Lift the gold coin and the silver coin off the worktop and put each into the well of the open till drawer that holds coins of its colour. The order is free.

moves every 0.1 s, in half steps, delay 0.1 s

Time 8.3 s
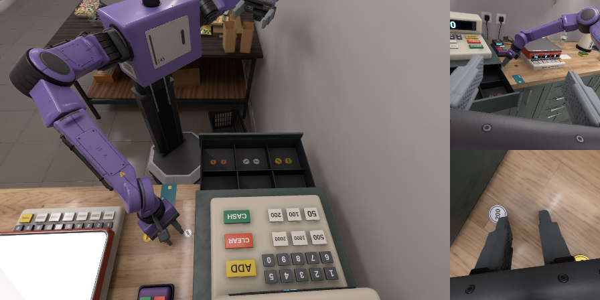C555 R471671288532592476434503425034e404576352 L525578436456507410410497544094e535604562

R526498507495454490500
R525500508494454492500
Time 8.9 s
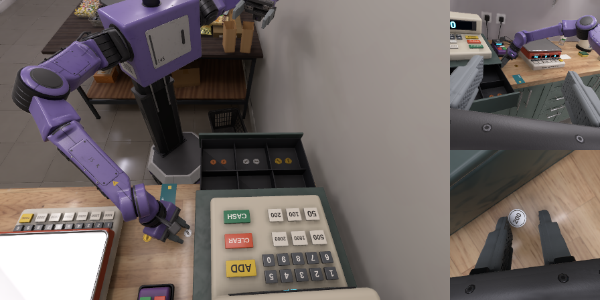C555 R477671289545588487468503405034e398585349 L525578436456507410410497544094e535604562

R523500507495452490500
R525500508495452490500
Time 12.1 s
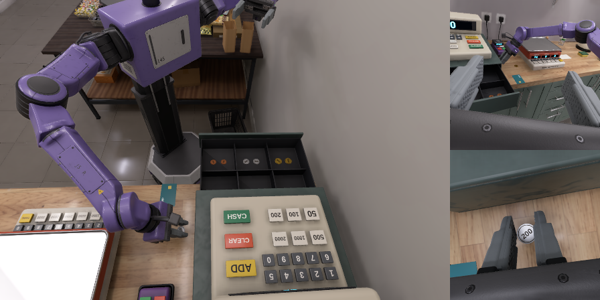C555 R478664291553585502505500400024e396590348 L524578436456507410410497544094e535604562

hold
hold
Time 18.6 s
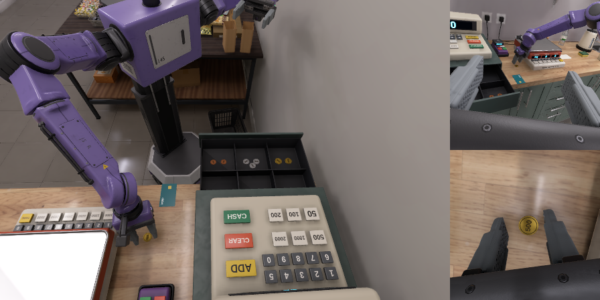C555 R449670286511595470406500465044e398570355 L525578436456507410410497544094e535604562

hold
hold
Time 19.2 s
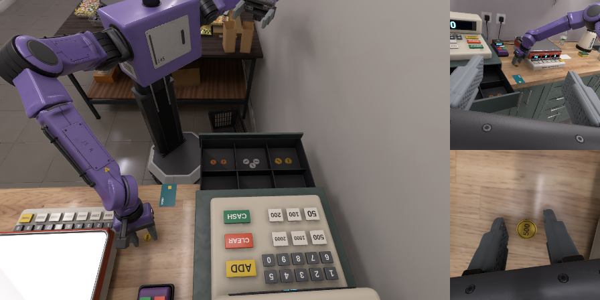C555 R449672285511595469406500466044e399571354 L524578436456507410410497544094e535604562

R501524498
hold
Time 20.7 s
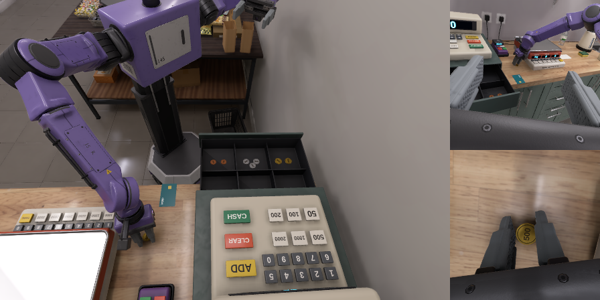C555 R449672285511594469406500466026e399572354 L525578436456507410410497544094e535604562

R491448526
R492464519497500500500
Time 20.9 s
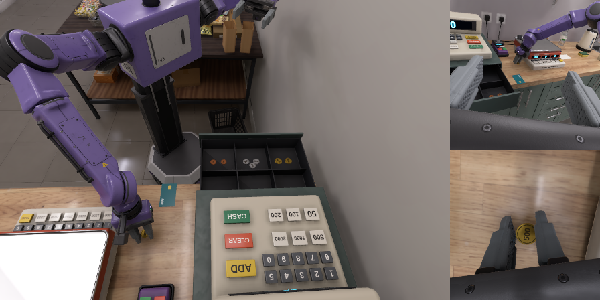C555 R448668287512594468406500466026e397568355 L525578436456507410410497544094e535604562

R497480510
hold
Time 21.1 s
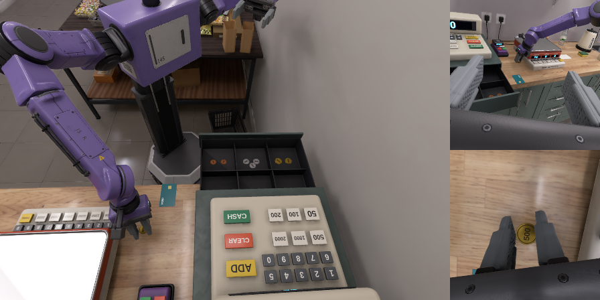C555 R448665289512594468406500466026e396566357 L524578436456507410410497544094e535604562

hold
hold
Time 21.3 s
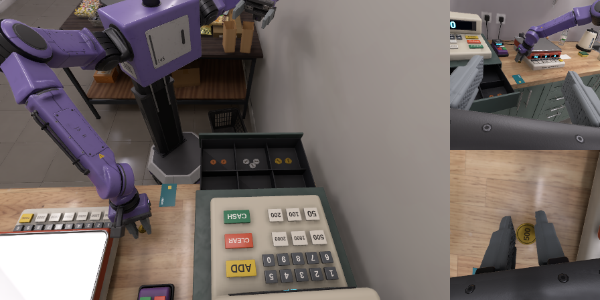C555 R448664289511594467406500466026e395565358 L525578436456507410410497544094e535604562

hold
R505480512501494498500
R513460525500486497500
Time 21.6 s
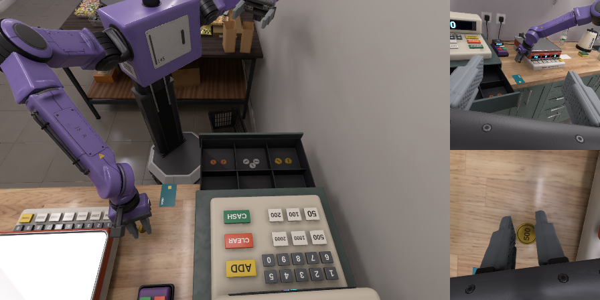C555 R448664289511594467406500466026e395565358 L524578436456507410410497544094e535604562

R526432543498476496500e467462529
R540414561497468495500e463454537
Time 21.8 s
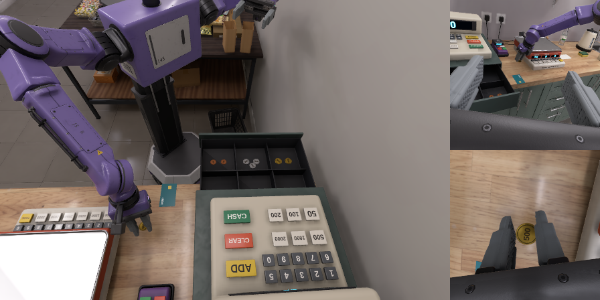C555 R449661291514594468407501463026e394563359 L525578436456507410410497544094e535604562

R555412571495462493500e465458538
R569424580497458492500e470468532
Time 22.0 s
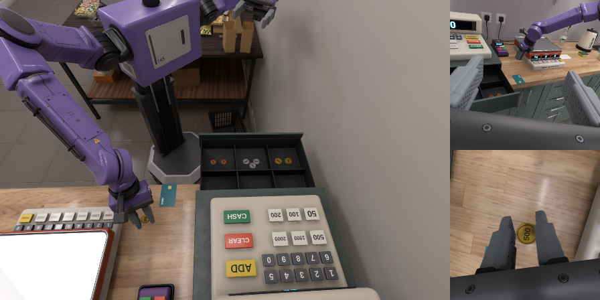C555 R452654295518593468411502455026e391560361 L524578436456507410410497544094e535604562

R583442584497456492500 L500500500
R598458589497456492500
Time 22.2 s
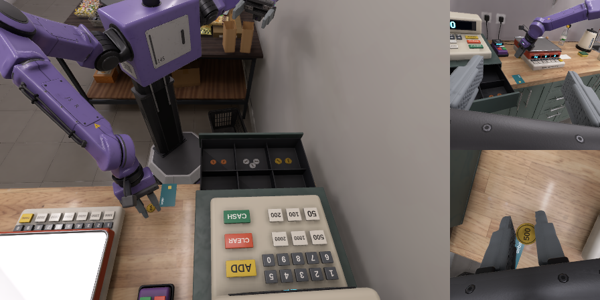C555 R457648302523592469417503445026e388557364 L524578436456507410410497544094e535604562

R609468591498458493500
R616474592498460493500
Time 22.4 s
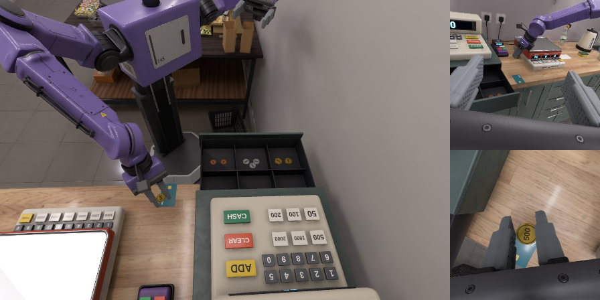C555 R465645308529591472424504435026e388555366 L524578436456507410410497544094e535604562

R622480591498462493500
R623484587498462493500e556496496
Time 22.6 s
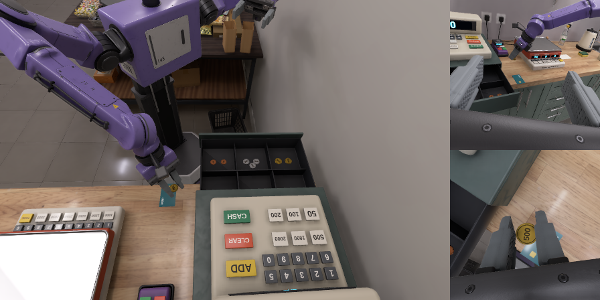C555 R474643315533591474431504427026e390555366 L524578436456507410410497544094e535604562

R621488580497460492500
R618492575497458492500
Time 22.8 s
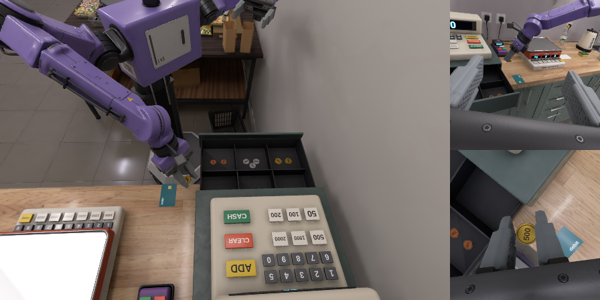C555 R484641322537590477439505421026e394554365 L524578436456507410410497544094e535604562

R619494570496454489500
R623496569496452489500
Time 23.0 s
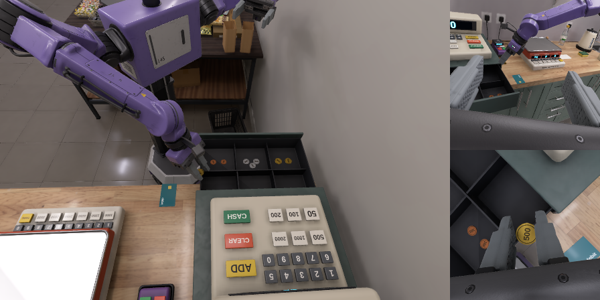C555 R493641328541589480449505414026e399554365 L524578436456507410410497544094e535604562

R627498567498452490500
R633500566498452490500
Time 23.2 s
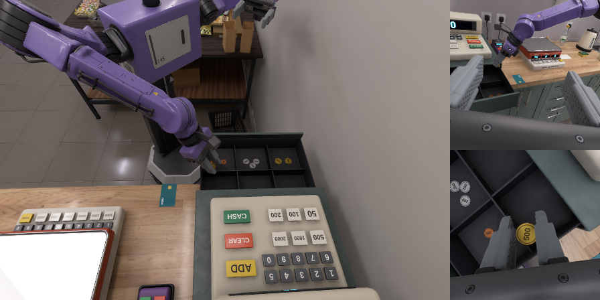C555 R503640333546588485461505408026e403557363 L524578436456507410410497544094e535604562

R636502566498454490500e588542486
R637504568496454489500
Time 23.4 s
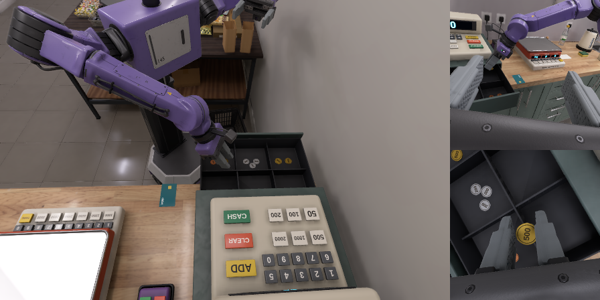C555 R513640339549587491473505404026e409560361 L524578436456507410410497544094e535604562

R637504568496456489500
R637502568496456489500
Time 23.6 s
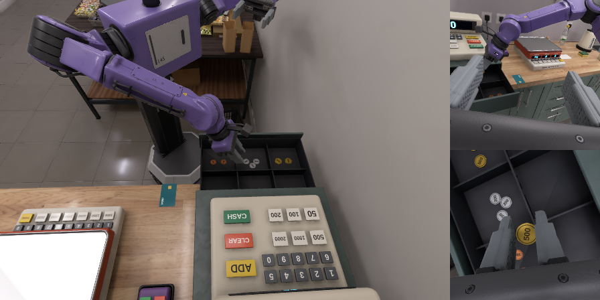C555 R524641344552586496485504401026e416563361 L525578436456507410410497544094e535604562

R636502566498456490500
R634504565498454490500
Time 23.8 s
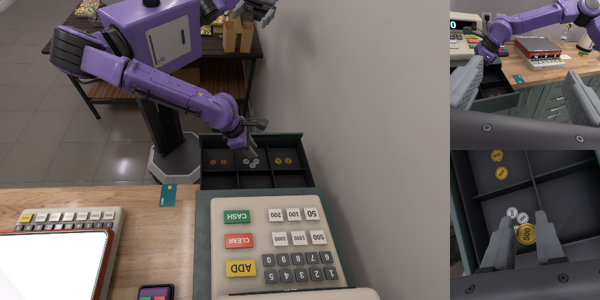C555 R534641349554584501497504400026e424567360 L524578436456507410410497544094e535604562

R622510560496452489500
R609518554496454489500
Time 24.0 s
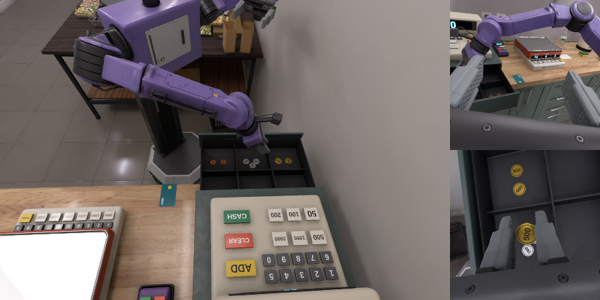C555 R545641354555583508510503401026e432572361 L524578436456507410410497544094e535604562

R596532545497464492500
R587548537498476493500
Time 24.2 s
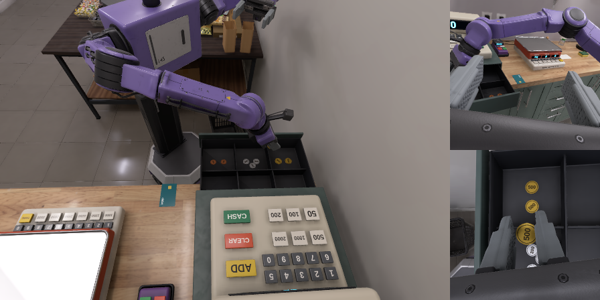C555 R553642358556582514522501403026e440579363 L525578436456507410410497544094e535604562

R576572531
R569594525500494497500
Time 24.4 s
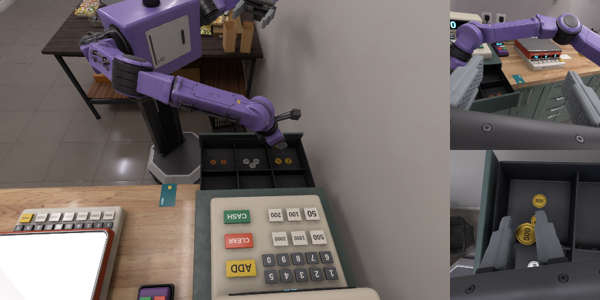C555 R560646361556581517529500404026e446585366 L524578436456507410410497544094e535604562

R554604517
R541604511
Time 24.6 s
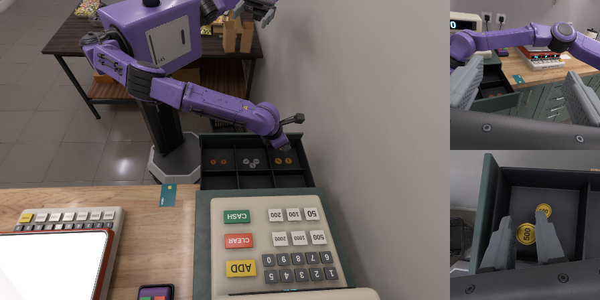C555 R565653363556581518530500405026e452591370 L524578436456507410410497544094e535604562

R525588505
R513566500500502500509
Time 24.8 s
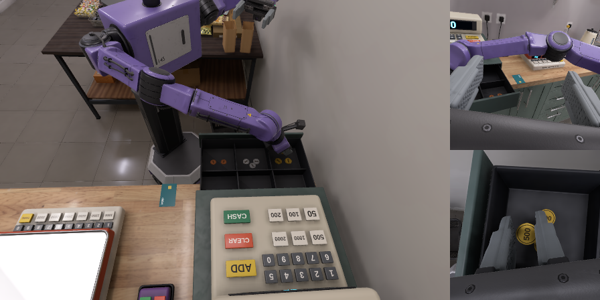C555 R569661365556581518531500405026e457598374 L525578436456507410410497544094e535604562

R504540498
hold
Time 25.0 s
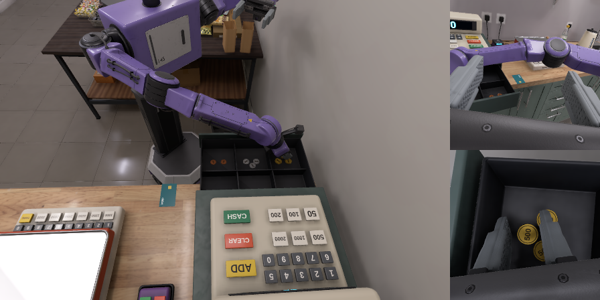C555 R570666365556581518530500405035e459603376 L525578436456507410410497544094e535604562

hold
hold
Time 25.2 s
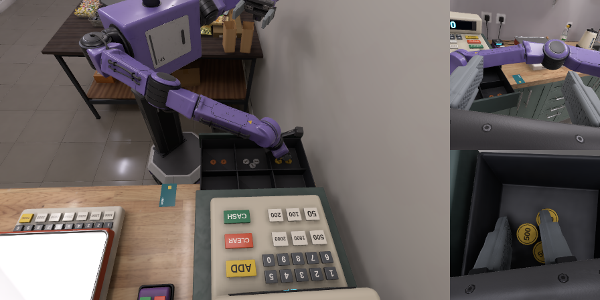C555 R570668364556581518530501405035e460605377 L525578436456507410410497544094e535604562

hold
hold
R500482500
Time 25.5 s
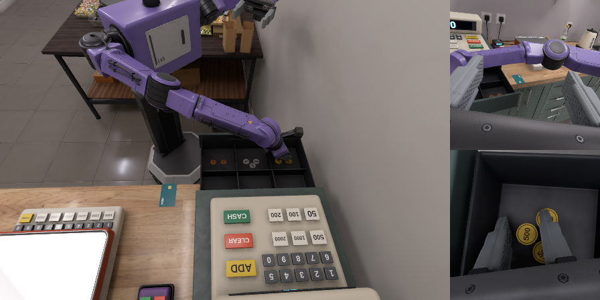C555 R570668364556581518530500405035e460605377 L524578436456507410410497544094e535604562

R498460499
R490430497e483444477
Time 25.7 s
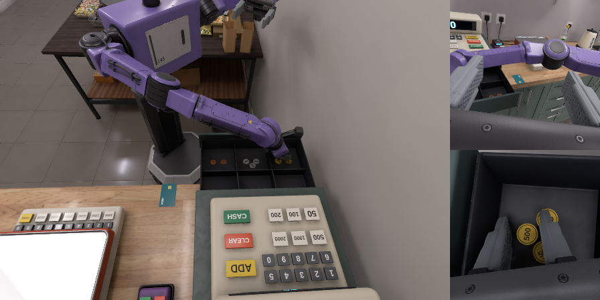C555 R570667365556581518530501405035e460605377 L525578436456507410410497544094e535604562

R478406492e471422467
R465392488
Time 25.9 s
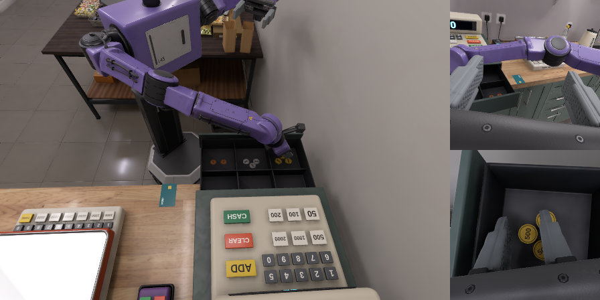C555 R569661364556581518530500405035e459602376 L525578436456507410410497544094e535604562

R455386485500500500540
R446390486500500500540
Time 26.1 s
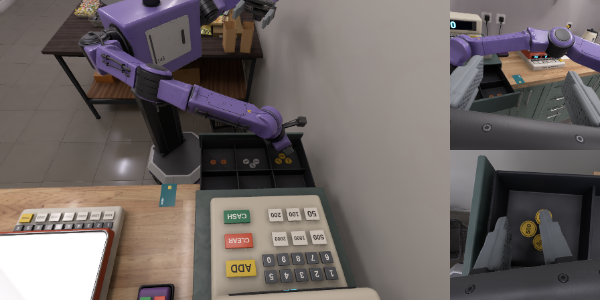C555 R566653363556581518530500405035e456595373 L525578436456507410410497544094e535604562

R443398483500500500540
R449418485500498500519
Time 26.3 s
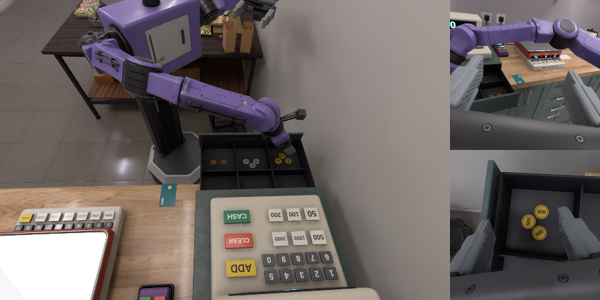C555 R562644362556581517530500404075e451588369 L524578436456507410410497544094e535604562

R458438488
R474462493
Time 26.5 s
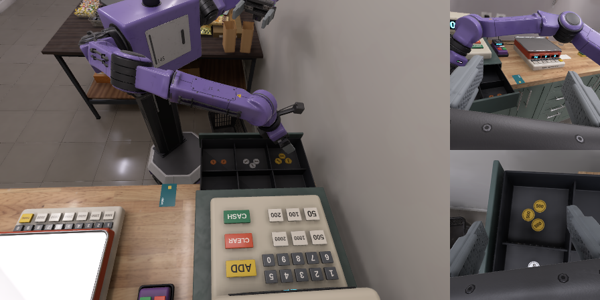C555 R558638361556581517530500405094e446582366 L524578436456507410410497544094e535604562

hold
hold
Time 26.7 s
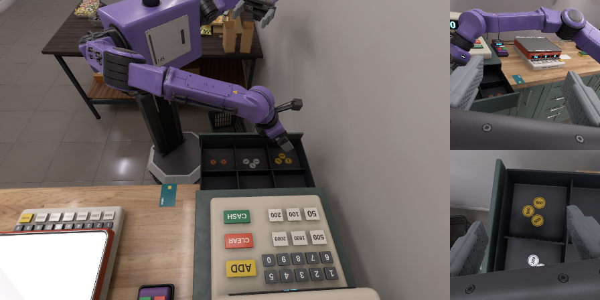C555 R556634360556581518530500405094e443580365 L524578436456507410410497544094e535604562

hold
hold
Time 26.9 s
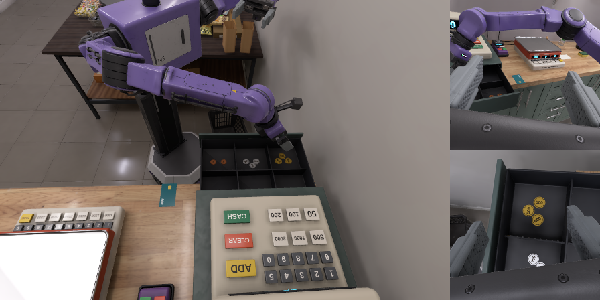C555 R556634360556581518530500405094e443579365 L524578436456507410410497544094e535604562

hold
hold
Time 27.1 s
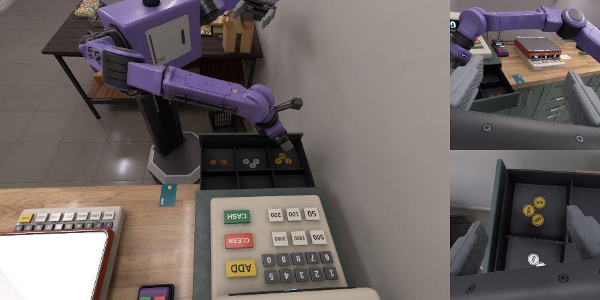C555 R556634360556581518530500405094e443579365 L525578436456507410410497544094e535604562

hold
hold
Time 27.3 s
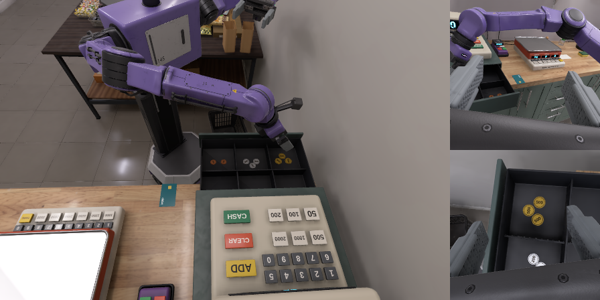C555 R556634360556581518530500405094e443579365 L524578436456507410410497544094e535604562

hold
hold
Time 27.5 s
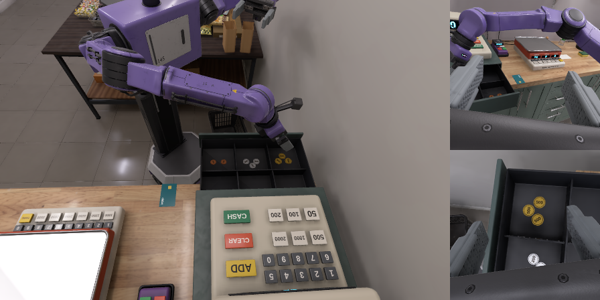C555 R556634360556581518530500405094e443579365 L524578436456507410410497544094e535604562

hold
hold
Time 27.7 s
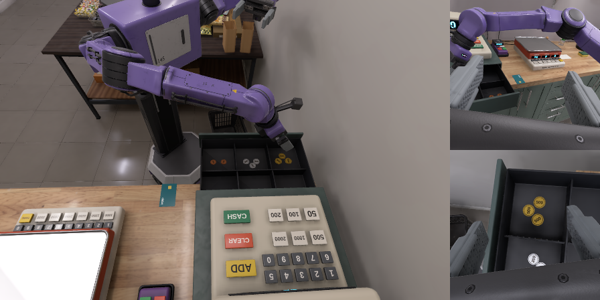C555 R556634360556581518530500405094e443579365 L525578436456507410410497544094e535604562

done
